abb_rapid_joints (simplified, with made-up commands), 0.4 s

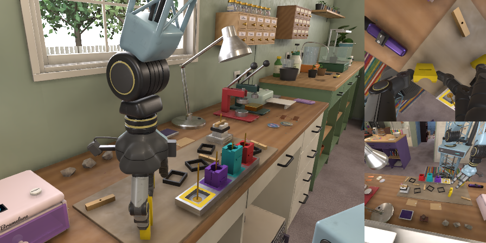R joints -49 30 -11 124 8 26 59, 480 336 72, 3 -2 -100, 90 -43 3, 48, tips 0 -37 176, 30 119 161, 0 34 178, -30 120 161. Torso joints 471. Camera 32 463 415, 86 -40 -32, -42 -91 1
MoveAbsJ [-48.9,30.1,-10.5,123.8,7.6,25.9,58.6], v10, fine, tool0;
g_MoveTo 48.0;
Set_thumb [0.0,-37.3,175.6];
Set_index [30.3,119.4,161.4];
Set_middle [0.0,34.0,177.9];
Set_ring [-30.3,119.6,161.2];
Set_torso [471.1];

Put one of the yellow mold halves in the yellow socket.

MoveAbsJ [-45.9,28.0,-8.3,124.5,4.6,26.7,51.0], v40, fine, tool0;
g_MoveTo 32.7;
Set_thumb [0.0,-31.4,174.7];
Set_index [30.3,106.6,169.9];
Set_middle [0.0,25.3,176.1];
Set_ring [-30.3,106.7,169.8];
